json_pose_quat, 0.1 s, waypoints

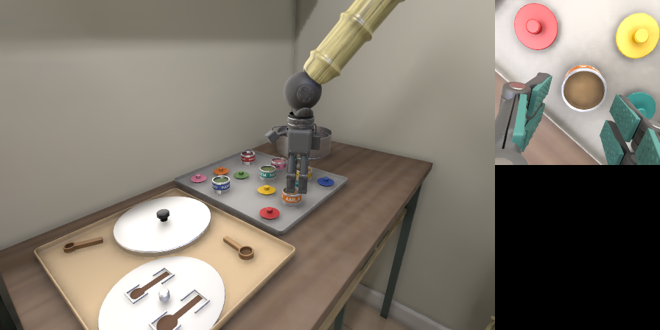R 669 -113 73, 0 0 -100, 16 -99 -1, 64. Base. Camera 547 554 408, 34 -85 -40, -93 -36 -1
{"arm": {"position": [0.669, -0.113, 0.073], "rotation": [0.002, -0.997, -0.080, 0.002], "gripper": 0.064}, "base": [0.000, 0.000, 0.000]}

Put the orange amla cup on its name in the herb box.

{"arm": {"position": [0.669, -0.113, 0.058]}}
